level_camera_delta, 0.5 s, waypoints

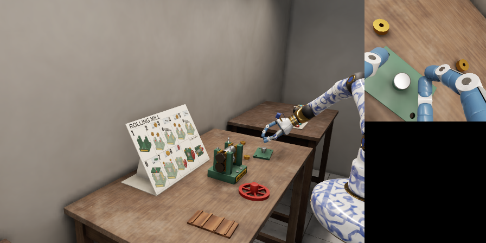R 437 510 1457, -79 59 13, 16 0 99, 32, tips 0 -56 146, 7 4 147, -8 4 147. Base. Camera 1402, 0 28 96, 100 -1 0

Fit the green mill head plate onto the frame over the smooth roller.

R502558504499500498499t500499500i500500500m500500499 B500500500
